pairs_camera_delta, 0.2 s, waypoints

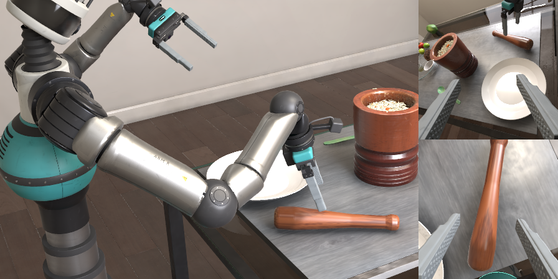R 240 115 1519, 37 78 50, -6 56 -83, 80. L -22 -209 1710, 75 63 -18, -65 66 -38, 80. Camera 878, -7 -90 -43

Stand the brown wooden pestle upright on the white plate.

R: position x=+3 y=+6 z=+4 rotation rx=-0.5 ry=+2.0 rz=+2.8 | L: position x=+0 y=+0 z=+0 rotation rx=-0.1 ry=+0.0 rz=+0.0
